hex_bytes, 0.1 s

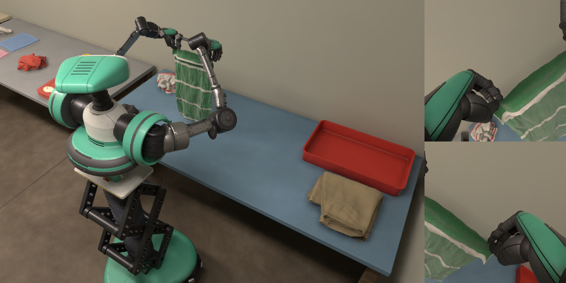R -33 785 1394, 5 96 26, 44 -25 86, 0, tips 14 45 122, 22 56 126, 4 52 125, -12 47 122, -27 49 109. L -199 787 1502, 23 96 15, -64 26 -72, 0, tips 14 -50 120, 24 -57 126, 4 -60 127, -13 -50 122, -27 -52 109. Base. Camera 1296, -2 68 73, 100 3 0

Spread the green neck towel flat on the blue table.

800800800800800800FFF800800800800800800800800800800800800800800800800800800800800800FFF8008008008008008008008008008008008008008008007A56FA801
